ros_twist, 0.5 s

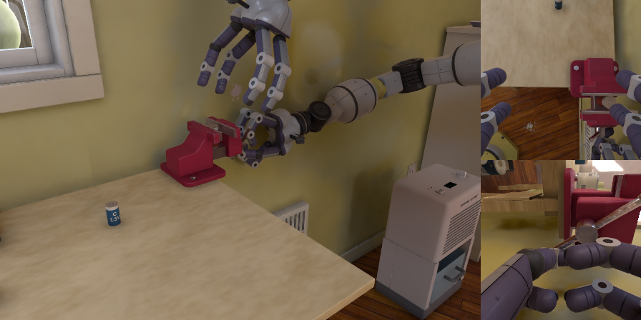R 953 -25 11, 63 76 -16, 9 13 99, 0, tips 0 14 227, 29 18 173, -29 18 173, -29 -18 173. L 881 170 247, 29 35 -89, 82 -58 4, 163, tips 29 95 235, 29 -94 234, -29 -94 234, -29 94 234. Camera 577 1028 453, 30 -87 -39, -95 -32 -1

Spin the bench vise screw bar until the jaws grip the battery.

right_twist: {linear: {x: -0.131, y: 0.105, z: 0.049}, angular: {x: 0.00, y: 0.00, z: 0.00}}
right_gripper: {position: 0.002}
right_thumb: {thumb_x: 0.000, thumb_y: -0.023, thumb_z: 0.008}
right_index: {index_x: 0.000, index_y: 0.000, index_z: 0.000}
right_middle: {middle_x: 0.000, middle_y: 0.000, middle_z: 0.000}
right_ring: {ring_x: 0.000, ring_y: 0.000, ring_z: 0.000}
left_twist: {linear: {x: -0.001, y: 0.007, z: 0.000}, angular: {x: 0.00, y: 0.00, z: 0.01}}
left_gripper: {position: 0.164}
left_thumb: {thumb_x: 0.000, thumb_y: 0.000, thumb_z: 0.000}
left_index: {index_x: 0.000, index_y: 0.000, index_z: 0.000}
left_middle: {middle_x: 0.000, middle_y: 0.000, middle_z: 0.000}
left_ring: {ring_x: 0.000, ring_y: 0.000, ring_z: 0.000}
